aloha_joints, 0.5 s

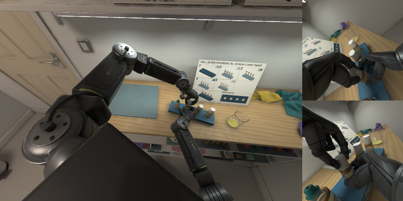R joints 20 -2 -53 78 -50 -61 148, 564 65 907, 73 51 -46, 57 -82 0, 29, tips 13 16 105, 21 58 105, 5 58 105, -8 36 47, -18 35 42. L joints 91 31 -117 86 95 -28 -5, 568 70 960, -1 2 -100, -55 83 2, 19, tips 14 -22 104, 21 -53 106, 6 -55 105, -8 -33 50, -17 -33 45. Torso joints 817. Base. Head 36 52. Camera 115 45 1480, 50 36 -79, 59 -81 0
[1.581, 0.548, -2.035, 1.499, 1.665, -0.490, -0.086, 0.24, 0.014, -0.022, 0.104, 0.021, -0.053, 0.106, 0.006, -0.055, 0.105, -0.008, -0.033, 0.050, -0.017, -0.033, 0.045, 0.343, -0.041, -0.928, 1.368, -0.869, -1.073, 2.581, 0.36, 0.013, 0.016, 0.105, 0.021, 0.058, 0.105, 0.005, 0.058, 0.105, -0.008, 0.036, 0.047, -0.018, 0.035, 0.042, 0.817, 0.000, 0.000, 0.000, 0.626, 0.910]

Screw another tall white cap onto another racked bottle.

[1.350, 0.340, -1.639, 0.904, 2.163, -1.251, -1.554, 0.06, 0.014, -0.045, 0.096, 0.018, -0.041, 0.101, 0.005, -0.044, 0.101, -0.009, -0.034, 0.047, -0.017, -0.034, 0.044, 0.341, -0.039, -0.927, 1.373, -0.867, -1.073, 2.579, 0.18, 0.016, 0.047, 0.094, 0.018, 0.044, 0.101, 0.004, 0.044, 0.100, -0.008, 0.036, 0.047, -0.018, 0.035, 0.042, 0.817, 0.000, 0.000, 0.000, 0.626, 0.910]
